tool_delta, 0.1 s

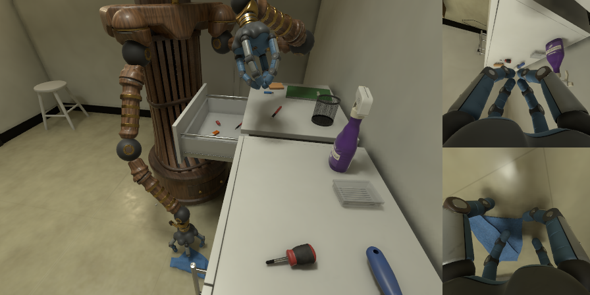R -199 1197 661, 2 100 -6, 98 -1 19, 125, tips 0 -72 179, 32 0 179, 0 72 179, -32 0 179. L 119 212 621, 17 67 -72, 58 52 63, 13, tips 0 17 179, 17 0 179, 0 -16 179, -16 0 179. Camera 1223, 0 59 81, 100 1 0

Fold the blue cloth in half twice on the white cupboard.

R501500502500500500500t500500499i500500500m500500500r500500500 L500500500500500500501t500500500i500500500m500500500r500500500
